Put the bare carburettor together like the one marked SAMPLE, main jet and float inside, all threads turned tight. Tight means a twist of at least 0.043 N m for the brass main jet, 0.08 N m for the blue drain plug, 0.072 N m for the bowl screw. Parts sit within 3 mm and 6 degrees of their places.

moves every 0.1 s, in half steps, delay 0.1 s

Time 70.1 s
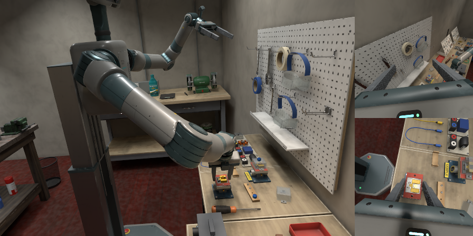C518 R540663487500590543600500501060e503569388 L568507587563546438430500429128e477537664

hold
R499502499
R499500499500500500514
hold
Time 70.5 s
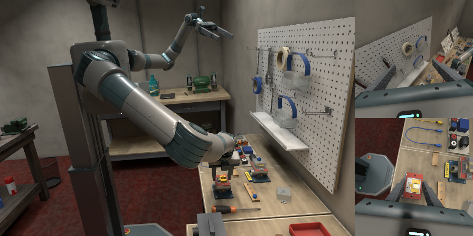C518 R540663487500590543600500501071e503569388 L568507587563546438430500429128e478537663

hold
hold
R496494499
R497488497
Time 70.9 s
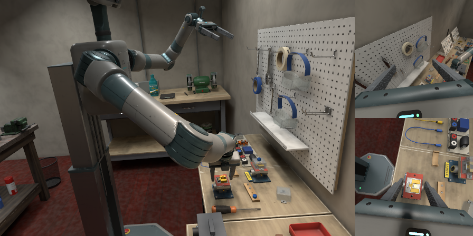C518 R540663487499590543600500501074e503570388 L568507587563546438430500429128e478537664

R500480497
R510464495500502500500
R525452490500504500500
R556444483500510500500
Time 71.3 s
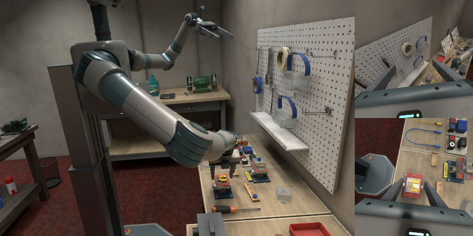C518 R541660487500590543600500500074e503568388 L568507587563546438430500429128e478537664

R587448473501514501500
R620462466503520500500
R640478459503522500500
R651500456503524497500
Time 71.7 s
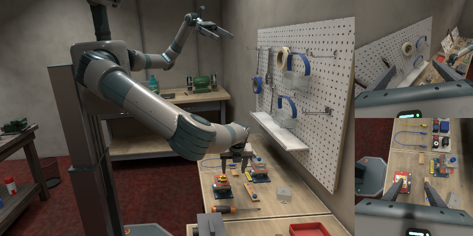C518 R556652482503590544600501492074e505564388 L568507587563546438430500429128e478537664

R654518456503524497500
R649538455503526497500
R645550456501524499500
R635554458501524499500
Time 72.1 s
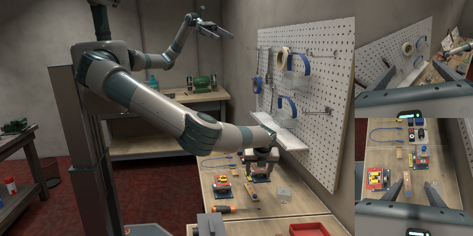C518 R582655475509589545598501478074e510565395 L568507587563546438430500429128e478537664

R621556464500520497500
R591548472500516497500
R564536480500512497500
R533520487
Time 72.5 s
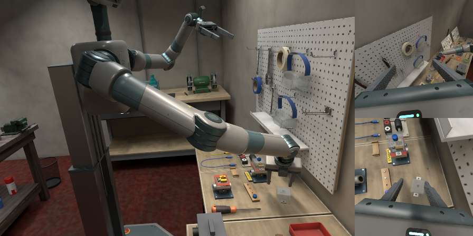C518 R603665469514588545594501467074e518571416 L568508587563546438430500429128e477537664

R514508494
hold
hold
hold
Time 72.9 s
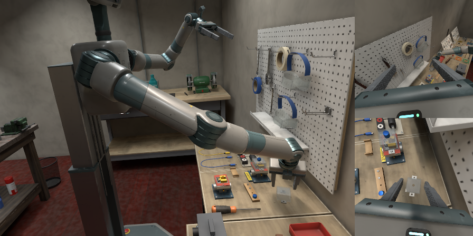C518 R605666469516588544594501466074e518572419 L568507587563546438430500429128e477537664

hold
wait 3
R494496497
hold
hold
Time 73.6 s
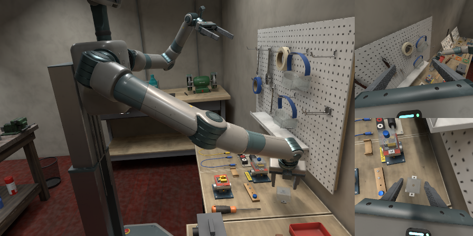C518 R605666469516588544594500466074e518572418 L568507587563546438430500429128e477537664

hold
R496502499
R497506497
R497516497501502499500
R497524494
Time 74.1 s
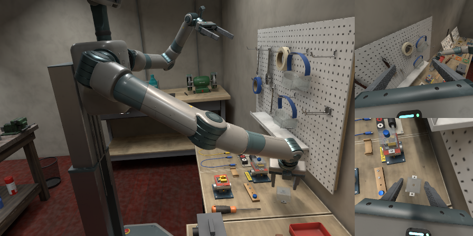C518 R605667469516588544594500466074e518573419 L568507587563546438430500429128e477537664

R496532496
R496534496
R496528499499500499500
R496520499
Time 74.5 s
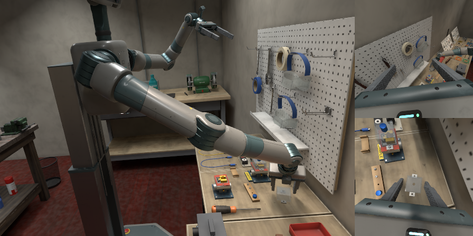C518 R605672468516588544594500465074e518576424 L568507587563546438430500429128e477537664

hold
R497502497500500500495
hold
R496496499500500500495
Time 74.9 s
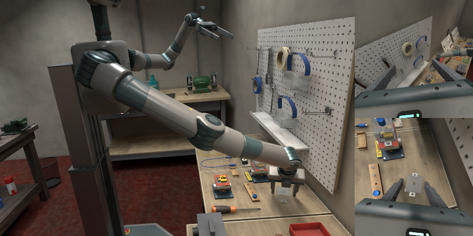C518 R605674468517588544594500465068e518576425 L568507587563546438430500429128e477537664

hold
R496496499500500500495
hold
R496498499500500500495
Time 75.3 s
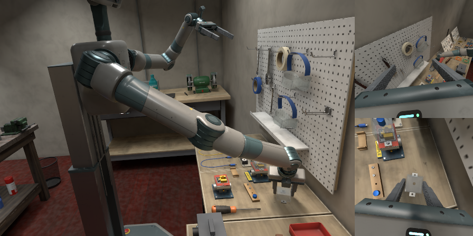C518 R605674468516588544594500465058e518576426 L568507587563546438430500429128e477537664

hold
R496498499500500500495
hold
hold
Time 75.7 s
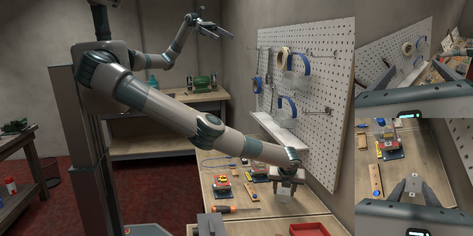C518 R605674468516588544594500465056e518576426 L568507587563546438430500429128e477537664

hold
R496490499
R493478499
R482458502500498500500
R464442507501496499500
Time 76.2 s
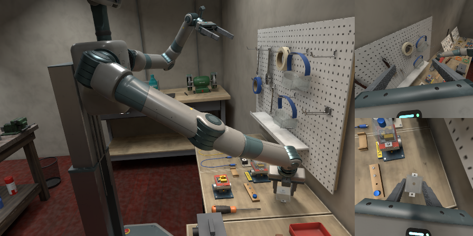C518 R604673468516589544594500465056e518576425 L568508587563546438430500429128e477537664

R436430514501490499500
R413424521501486499500
R390424529501482501500e474454398
R374424534501480501500
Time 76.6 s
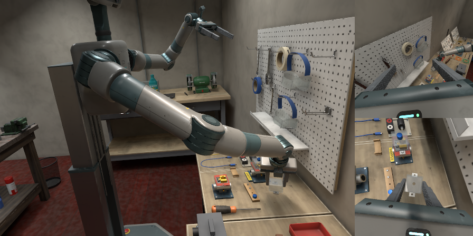C518 R594662471515589544595498470056e514571407 L568507587563546438430500429128e477537664

R360428538502478504500
R353434540502476504500
R349448541500474503500
R346464541501474501500
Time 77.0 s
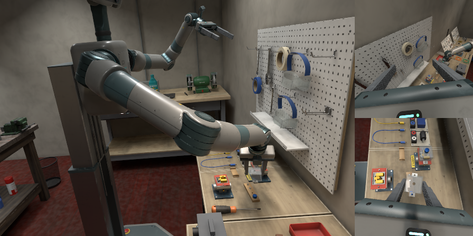C518 R569649478508589546599499484056e507562389 L568507587563546438430500429128e477537664

R350486540501476501500
R362504536501478501500
R388514531501480501500
R419516521501486501500
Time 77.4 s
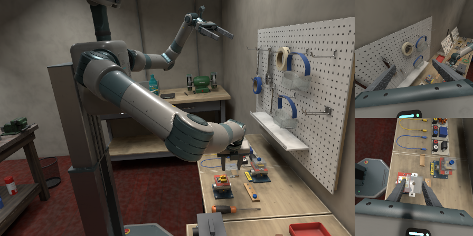C518 R546649484503588547600499496056e502563383 L568507587563546438430500429128e478538663

R451512512
R476506505500496503500
hold
hold
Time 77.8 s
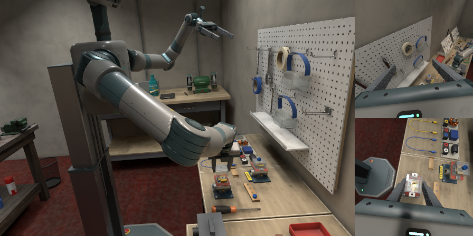C518 R540650486500588547600500500056e501564383 L568507587563546438430500429128e478538663

hold
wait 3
R501498499
hold
hold
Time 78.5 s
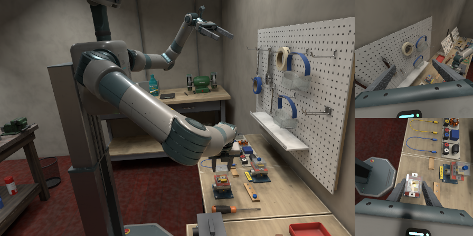C518 R540650486499588547600501500056e502564383 L568507587563546438430500429128e478537663

hold
R497504497
R497510497e503500503
R497520497
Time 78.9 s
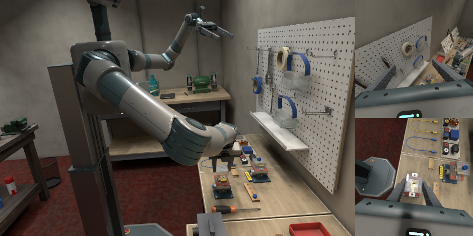C518 R540651486499588547600500500056e502564383 L568507587563546438430500429128e478537663

R497528497
R497534497
R497536497
R499532499
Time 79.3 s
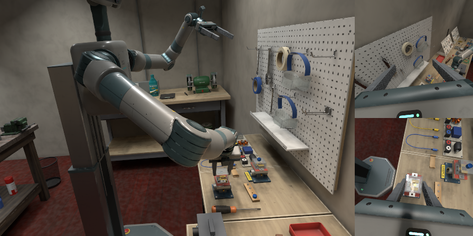C518 R540657486499588547600501500056e501566385 L568507587563546438430500429128e478538663

R496526499
R499518499
R499516499
R499514499
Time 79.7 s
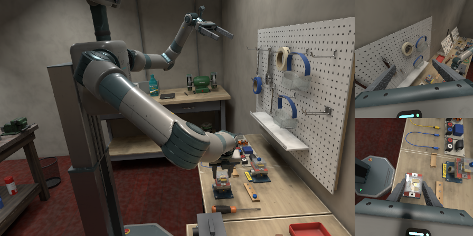C518 R540659486500588547600500501056e501568385 L568507587563546438430500429128e478538663

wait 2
R497506500
R497502500499500499514
hold
R497500500
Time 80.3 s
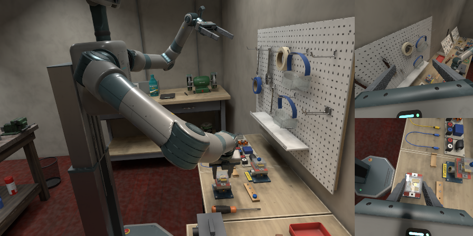C518 R540660486500588547600500501070e501568385 L568508587563546438430500429128e478538663

R497496500500500500500
R497494497
R497488497
R499480499
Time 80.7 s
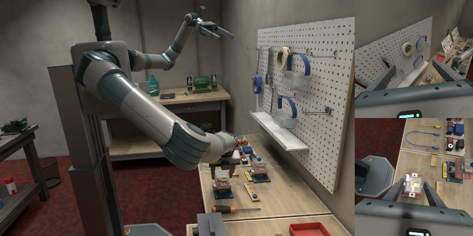C518 R540660486500588547600500501070e501568385 L568507587563546438430500429128e478538663

R500462500
R506448500497500500496
R526438502487500499500
R549442509476498500500
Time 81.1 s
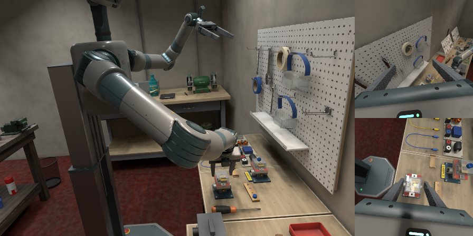C518 R541653486500589546600500501070e502564384 L568507587563546438430500429128e478538663

R583462516463496499500e591454591
R606490520452496499500e605458631
R613530519450496498500
R606564518452498497500
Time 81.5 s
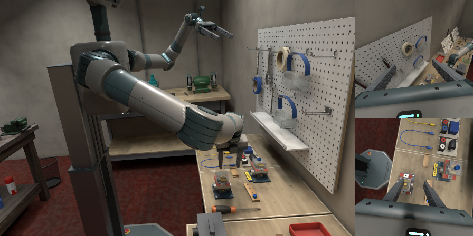C518 R552648488499595531600500502066e514559396 L568507587563546438430500429128e478538663

R583594513460498496500
R566604508469498496500
R544590505479498497500
R528568501486498498500
